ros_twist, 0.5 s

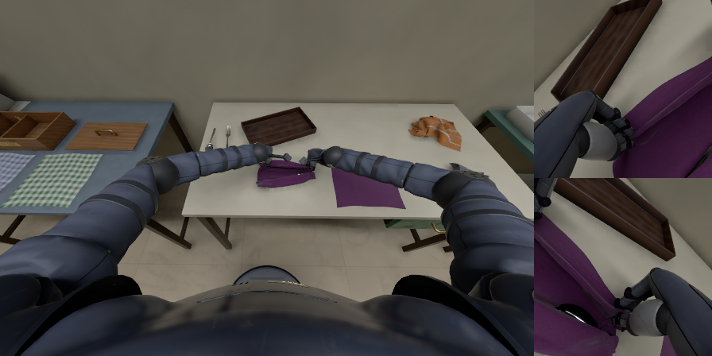R 607 -201 857, 0 0 -100, 99 15 0, 0, tips 16 40 126, 25 50 126, 7 51 127, -10 42 57, -22 42 51. L 623 -2 856, 0 0 -100, -99 16 0, 0, tips 16 -40 125, 23 -52 126, 6 -48 126, -10 -40 59, -21 -40 53. Base. Head 0 57. Camera 119 0 1523, 54 0 -84, 0 -100 0

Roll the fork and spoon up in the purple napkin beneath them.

right_twist: {linear: {x: -0.008, y: -0.001, z: 0.037}, angular: {x: 0.01, y: -0.05, z: 0.00}}
right_gripper: {position: 0.000}
right_thumb: {thumb_x: 0.000, thumb_y: 0.000, thumb_z: 0.000}
right_index: {index_x: 0.000, index_y: 0.000, index_z: 0.000}
right_middle: {middle_x: 0.000, middle_y: 0.000, middle_z: 0.000}
right_ring: {ring_x: -0.002, ring_y: 0.002, ring_z: -0.002}
right_little: {little_x: 0.000, little_y: 0.000, little_z: 0.000}
left_twist: {linear: {x: -0.014, y: 0.003, z: 0.044}, angular: {x: -0.01, y: -0.05, z: 0.00}}
left_gripper: {position: 0.000}
left_thumb: {thumb_x: 0.000, thumb_y: 0.000, thumb_z: 0.000}
left_index: {index_x: 0.000, index_y: 0.001, index_z: -0.002}
left_middle: {middle_x: 0.000, middle_y: 0.000, middle_z: 0.000}
left_ring: {ring_x: -0.002, ring_y: -0.003, ring_z: -0.004}
left_little: {little_x: -0.001, little_y: -0.003, little_z: -0.004}
cmd_vel: {linear: {x: 0.000, y: 0.000}, angular: {z: 0.000}}
head: {pan: 0.00, tilt: 0.00}
